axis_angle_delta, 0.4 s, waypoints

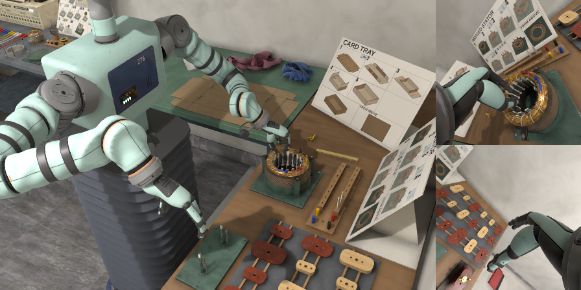R 457 -325 1166, 0 0 -100, 100 0 0, 81, tips 13 -10 103, 18 89 104, 3 90 105. L 423 222 938, 9 5 -99, -90 -42 -10, 6, tips 12 -26 104, 13 -52 105, 5 -37 61. Base. Camera 835 -728 1765, -45 65 -61, 85 52 -7

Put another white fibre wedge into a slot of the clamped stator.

right position: 0.1 0.0 0.0; thumb: 0.0 0.0 0.0
left position: 8.7 -0.4 1.1; rotation: -0.05 0.10 -0.99 6.8; gripper: 0.6; thumb: 0.0 0.0 0.0; index: 0.0 -0.1 0.0; middle: 0.0 0.0 0.2
base: 0.0 0.0 0.0
